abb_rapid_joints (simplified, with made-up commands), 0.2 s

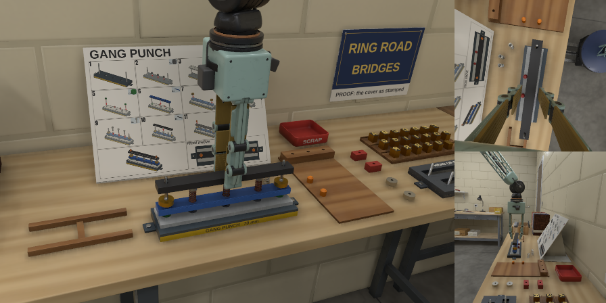R joints -26 45 91 0 44 -64, 795 374 112, 0 0 -100, -100 0 0, 48. Torso joints 162. Camera 142 645 533, 81 -33 -48, -35 -94 6
MoveAbsJ [-26.1,45.2,90.8,-0.3,44.1,-63.7], v10, fine, tool0;
g_MoveTo 48.4;
Set_torso [162.3];

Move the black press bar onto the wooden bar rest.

MoveAbsJ [-26.1,45.1,90.8,-0.3,44.2,-63.8], v10, fine, tool0;
g_MoveTo 8.4;
